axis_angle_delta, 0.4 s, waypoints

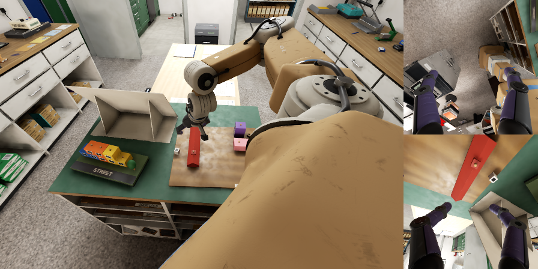R 361 -437 157, 37 -24 -90, 54 84 0, 74, tips 0 -46 146, 0 45 146. L 382 426 629, 0 0 -100, 0 -100 0, 126, tips 0 75 146, 0 -74 147. Base. Head -56 49. Camera 60 -66 665, 37 -55 -75, -83 -56 0

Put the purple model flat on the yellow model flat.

right position: -8.6 -13.9 -1.2; rotation: -0.10 -0.08 -0.99 17.6; thumb: 0.0 0.0 0.0; index: 0.0 0.0 0.0
left position: 0.0 0.0 0.0; rotation: 0.97 0.20 -0.13 0.1
base: 0.0 0.0 0.0
